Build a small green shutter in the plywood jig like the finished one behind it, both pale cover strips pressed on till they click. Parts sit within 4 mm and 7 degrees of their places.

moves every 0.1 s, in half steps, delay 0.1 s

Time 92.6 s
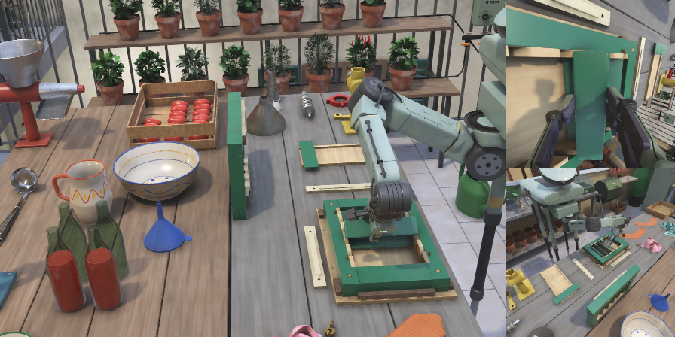C530 R562723561498577564497436576047e565656610

hold
R499502498
R500504494501500502500
R500508494
R500508494
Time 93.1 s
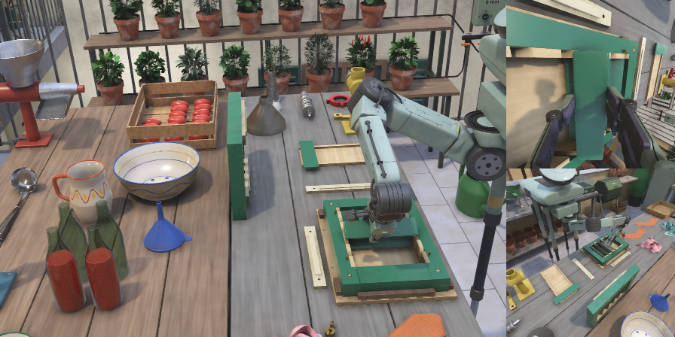C530 R562723560498576564498436576047e565657609

R500508494
R500506492
R500508492
R502508491
R502506491
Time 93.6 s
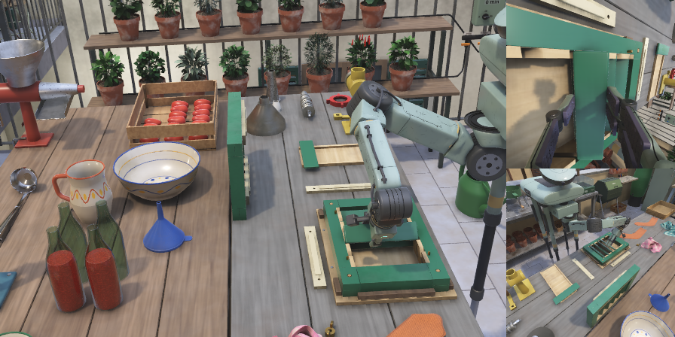C530 R562725559498576564498436576047e564658607

R500506492
R500506492
R502508491
R502508491
R500508492
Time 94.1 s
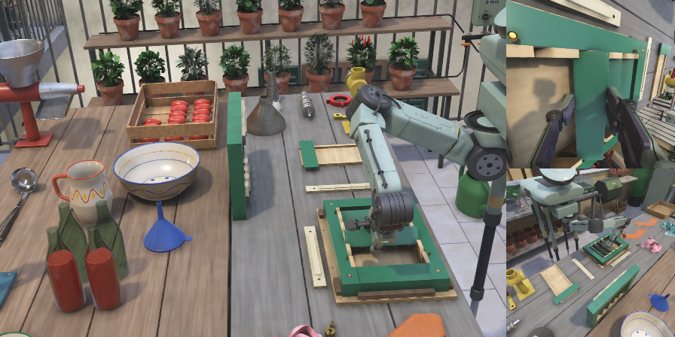C530 R562727556498576564498436576047e563660605

R500508492
R500506492
R499506490
R501506489
R502508491
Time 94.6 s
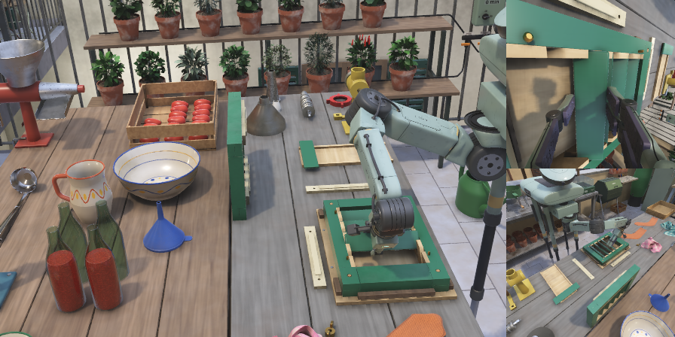C530 R562729554498576564498436576047e563661603

R500508492
R500506492
R500506492e502498491
hold
R501502498
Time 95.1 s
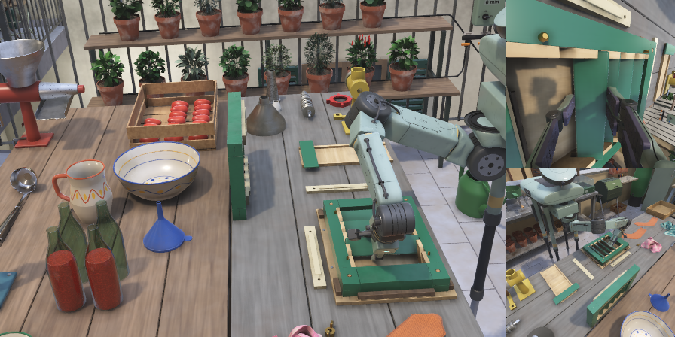C530 R562731552498576564498435576047e562663600

hold
hold
R500500500500500500510
R500500500500500500507
hold
hold
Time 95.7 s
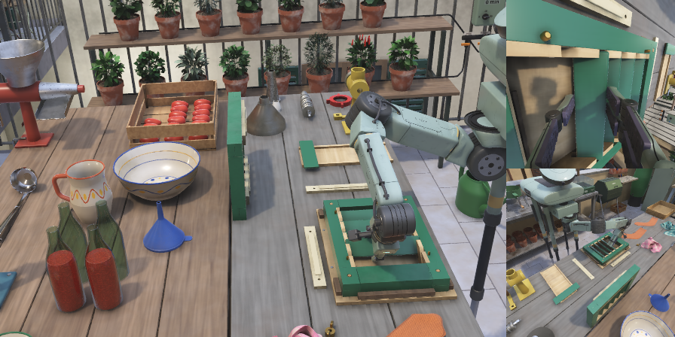C530 R562731552498576564498436576051e562662600

hold
hold
R499478484496500499500
R499456469492500500500
R498436471485506500500e514470504
R495434491483514499500e515464529
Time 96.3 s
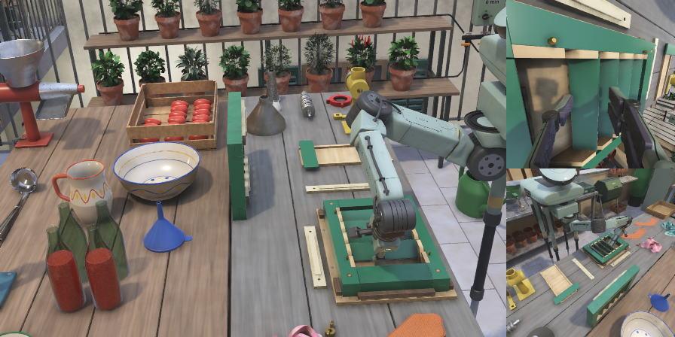C530 R562727549498578562498438578054e563661599

R487444533481522499500e514466569
R482460572482530501500e516472604
R480478600484532503500e523480625
R480490606488532502500e519506626
R480498608490532501500e519526626
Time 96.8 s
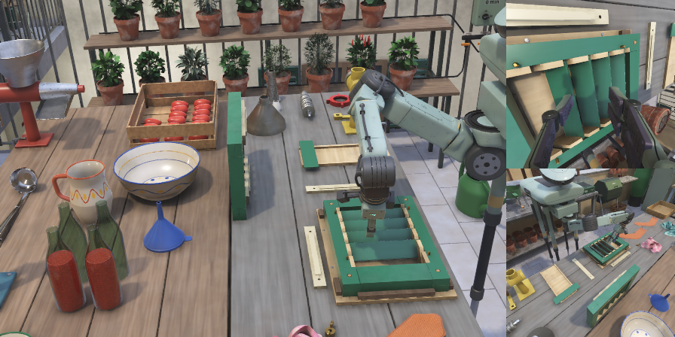C530 R559714559508587548515451586054e568653619

R478500613490532503500e529526625
R480500613490530503500e543512616
R481500610491530505500e553506607
R478500609491530505500e559508599
R478502613491532505500e566512595
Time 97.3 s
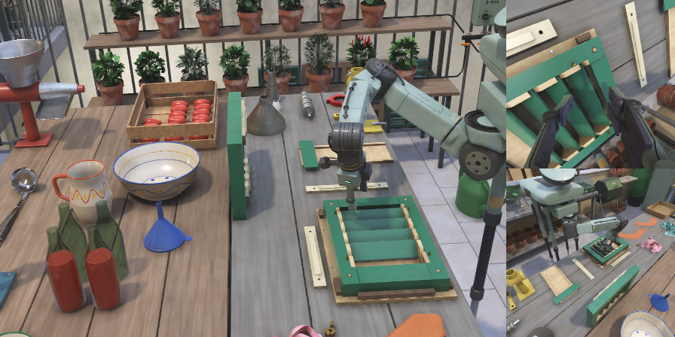C530 R554714587517592536540460583054e577657649

R479500611491530505500e567514584
R480500608492530507500e567514576
R478500609492530509500e566514568
R477502611492532509500e566516561
R478500613494532508500e568512553
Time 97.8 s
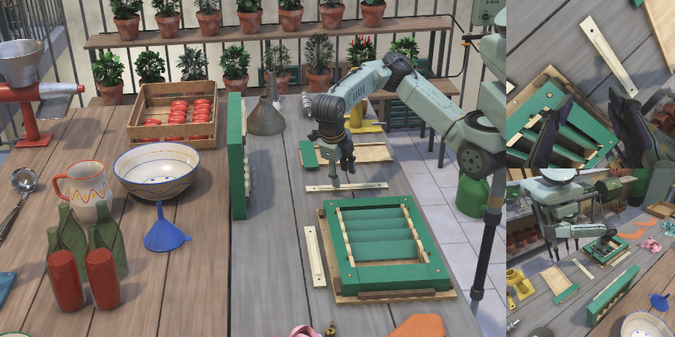C530 R548714616520595522563470572054e594661671

R479500611494530508500e566502541
R479500611494530508500e563502535
R479500611495530510500e555508531
R478500613495530510500e548514529
R478500613495530510500e543516525
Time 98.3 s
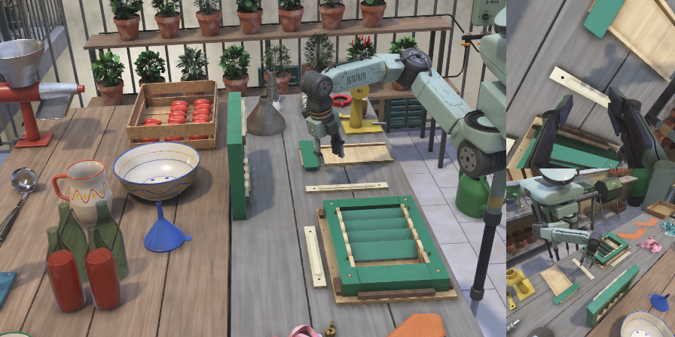C530 R542714644517598511582480553054e610664682

R477500611497532511500e535516521
R479502611497532511500e530516516
R479502611497530511500e523514514
R477504611497530511500e518514511
R477508605500528513500e511516509
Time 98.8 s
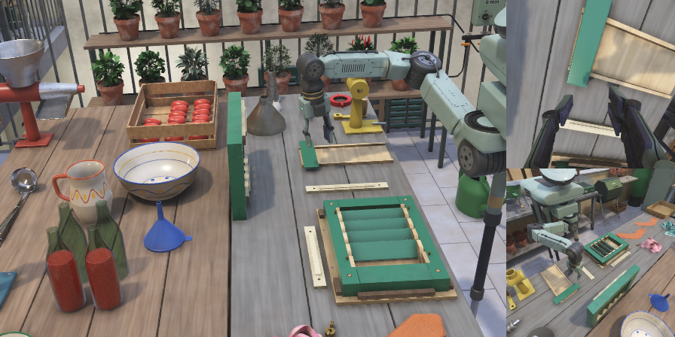C530 R537714673510599502595490529054e619668687

R479518602500528513500e507518508
R480534594501526510500
R484548578500522508500
R488556550502514506500
R492552523
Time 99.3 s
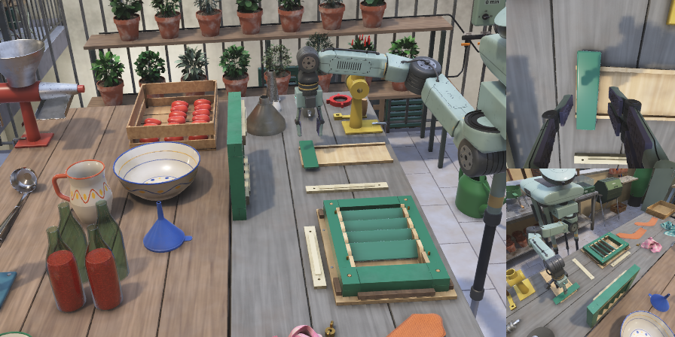C530 R532721698501600499600499506054e620674690

R495532504
hold
hold
hold
R502516485e507500502
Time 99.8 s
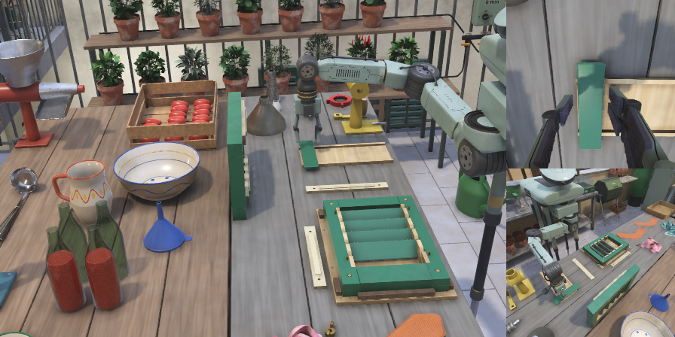C530 R531728701500600500600500503054e620678691

R503532474e507506504
R501542477e510514505
R501538489
R499522498
hold
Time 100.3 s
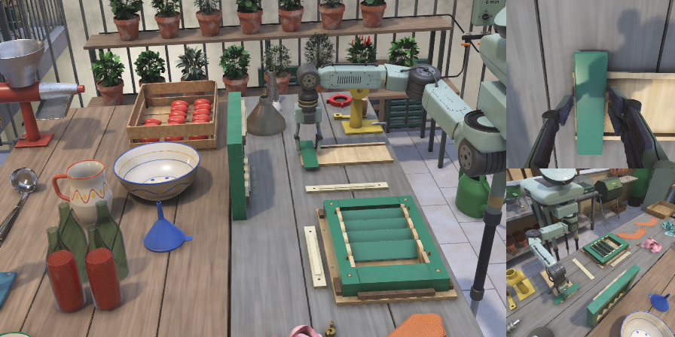C530 R531735697500600500600500503054e621680692

R500500500
R500500500500502500485
hold
hold
hold
